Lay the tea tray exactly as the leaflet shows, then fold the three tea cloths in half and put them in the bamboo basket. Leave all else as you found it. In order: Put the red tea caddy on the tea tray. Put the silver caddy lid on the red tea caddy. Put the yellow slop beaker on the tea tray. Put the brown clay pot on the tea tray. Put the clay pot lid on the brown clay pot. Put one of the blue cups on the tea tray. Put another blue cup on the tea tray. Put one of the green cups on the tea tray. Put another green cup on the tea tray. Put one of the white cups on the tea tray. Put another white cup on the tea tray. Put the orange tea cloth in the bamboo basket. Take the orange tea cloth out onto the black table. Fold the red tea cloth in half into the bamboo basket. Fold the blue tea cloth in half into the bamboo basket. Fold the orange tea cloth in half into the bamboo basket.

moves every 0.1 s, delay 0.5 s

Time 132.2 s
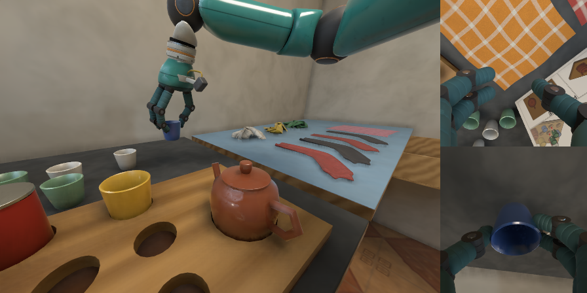C518 R471513346475595517444500417040t500472645i512527646m488530646e559470336 L398490252498600503401498516038t500528646i512473647m488473647e378450181 E465517

R500488500e499488487 L500487500e507487500
R500497500499500499500e498492485 L499494501498500499500e508490500
R500505500498500499500e497501490 L499502502e505498503
R500508500 L499506502499500499500
hold
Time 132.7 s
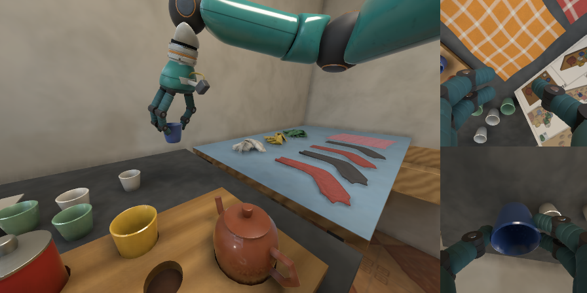C517 R472513346474595518445501417040t500472646i512527646m488530646e560472332 L399490251498600503401497514038t500528646i512473647m488473647e383452179 E465517

hold
hold
E502502
E518512
E547531
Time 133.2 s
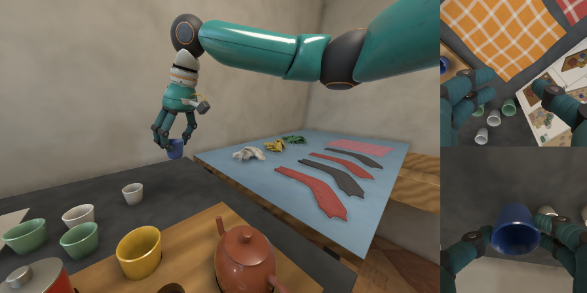C517 R472525346476596516444500417040t500472646i512527646m488530646e559482326 L398501252500600500401500516038t500528646i512473647m488473647e383462181 E465517

E581553
E608570
E621579
E617576
E595561
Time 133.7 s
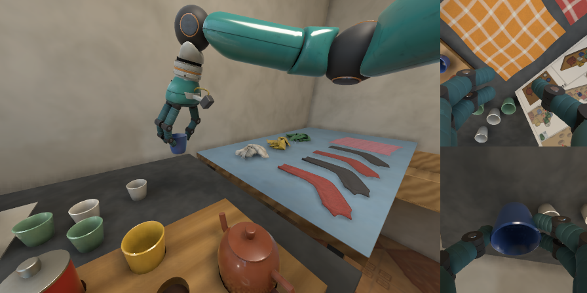C518 R474524344476596517443500418040t500472646i512527646m488530646e560481324 L398500252500600501401499517038t500528646i512473647m488473647e382461180 E469520

E560538
hold
hold
hold
hold
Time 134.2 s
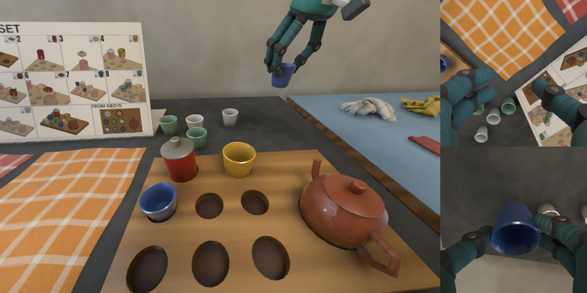C538 R537516344488596527409500459040t500472646i512527646m488530646e601474282 L425492304500600501424499565038t500528646i512473647m488473647e375453251 E503542

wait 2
R498500497500498500500
R496500493500497500500
R495501490500495500500 L500500499
R494501487500493500500
R491501483500491500500
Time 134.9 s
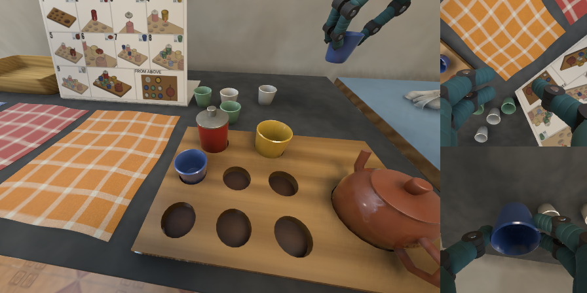C546 R563516333494596529402500479040t500472646i512527646m488530646e612474260 L444492317500600501439499580038t500528646i512473647m488473647e384453275 E509546

R489502480500489500500
R488503477500487500500
R487503474500485500500
R485502472499484500500
R484503471499484500500
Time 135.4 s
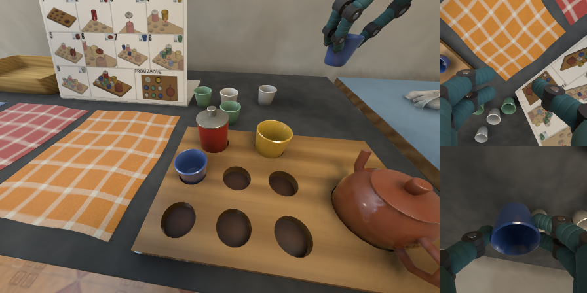C546 R560517328491596528405500470040t500472646i512527646m488530646e615474257 L444492317500600501439499580038t500528646i512473647m488473647e384453275 E509546

R484503471500484500500
R484503471500484500500
R484503471500484500500
R484503471500484501500
R484503471499483501500
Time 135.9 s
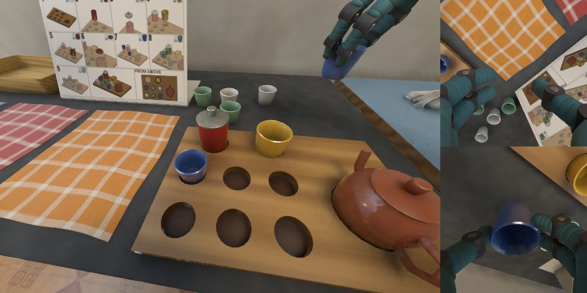C546 R552518314484596524416500445040t500472646i512527646m488530646e618476253 L444492317500600501439499580038t500528646i512473647m488473647e384453275 E509546

R485504471499483500500
R485504472500484500500
R485505472500484500500
R484507471500484500500
R484510470500485500500
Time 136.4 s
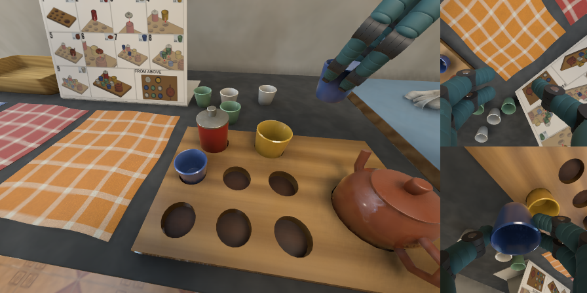C546 R543520298477596518437500422040t500472646i512527646m488530646e620478250 L444492317500600501439499580038t500528646i512473647m488473647e384453275 E509546

R485513469500486500500
R487514470499488500500
R488514473499489500500
R489514476500490500500
R491513480500492500500
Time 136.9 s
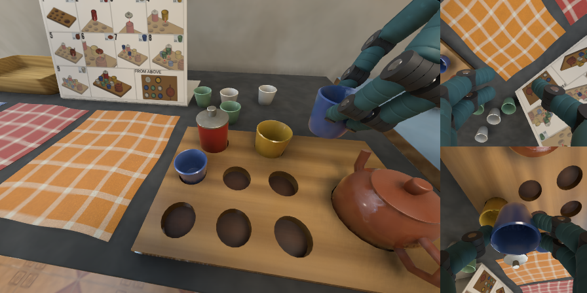C546 R534523282473596511464500407040t500472646i512527646m488530646e619481251 L444492317500600501439499580038t500528646i512473647m488473647e384453275 E509546

R493512483500494500500
R495513487500496500500
R498513492
R499510495
R499507497
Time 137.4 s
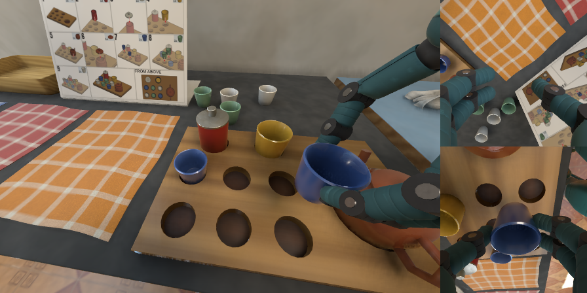C546 R528531266471596504485500401040t500472646i512527646m488530646e617487251 L444492317500600501439499580038t500528646i512473647m488473647e384453275 E509546

hold
hold
R501500500
hold
hold
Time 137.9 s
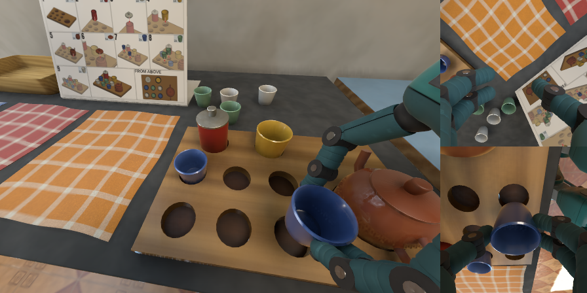C546 R525535262471596503491500400040t500472646i512527646m488530646e616489252 L444490317500600501439499579038t500528646i512473647m488473647e384450275 E509546

hold
R500501500
R500503501
R500504501
R501504500
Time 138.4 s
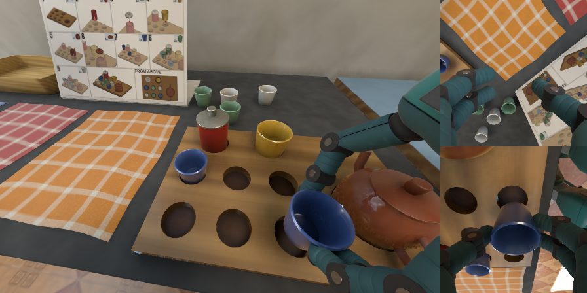C546 R526538261471596503490500401040t500472646i512527646m488530646e616492250 L444492317500600501439499580038t500528646i512473647m488473647e384453275 E509546

R501505500
R500505501
R500505500
R500505500
R500504500
R500504500
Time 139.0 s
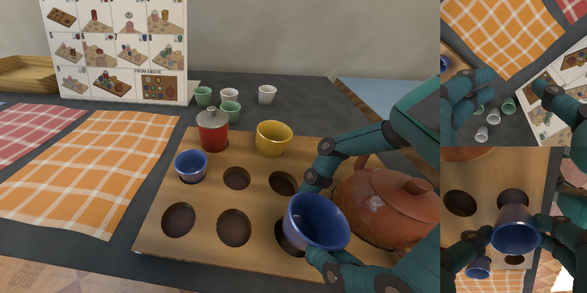C546 R526538262471596503491500400040t500472646i512527646m488530646e616490251 L444490317500600501439499579038t500528646i512473647m488473647e384450275 E509546

R500505500
R500505500
R500505500
R500505500
R500504500
